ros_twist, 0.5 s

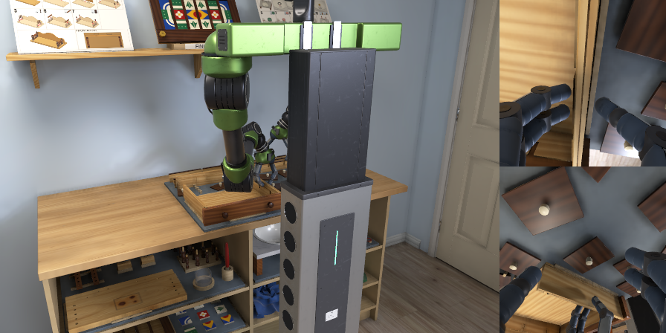R 605 -255 137, -25 25 -93, -70 -71 0, 84, tips 0 -51 145, 12 50 147, -12 50 147. L 460 -112 79, -17 9 -98, -3 -100 -9, 24, tips 0 21 145, 12 -20 146, -12 -20 147. Base. Camera -1002 690 723, 85 -42 -32, -45 -89 -1

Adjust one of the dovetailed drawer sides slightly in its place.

right_twist: {linear: {x: 0.000, y: 0.000, z: 0.000}, angular: {x: 0.00, y: 0.00, z: 0.00}}
right_gripper: {position: 0.084}
right_thumb: {thumb_x: 0.000, thumb_y: 0.000, thumb_z: 0.000}
right_index: {index_x: 0.000, index_y: 0.000, index_z: 0.000}
right_middle: {middle_x: 0.000, middle_y: 0.000, middle_z: 0.000}
left_twist: {linear: {x: 0.001, y: 0.065, z: 0.068}, angular: {x: 0.00, y: -0.11, z: 0.00}}
left_gripper: {position: 0.024}
left_thumb: {thumb_x: 0.000, thumb_y: 0.000, thumb_z: 0.000}
left_index: {index_x: 0.000, index_y: 0.000, index_z: 0.000}
left_middle: {middle_x: 0.000, middle_y: 0.000, middle_z: 0.000}
cmd_vel: {linear: {x: 0.000, y: 0.000}, angular: {z: 0.000}}
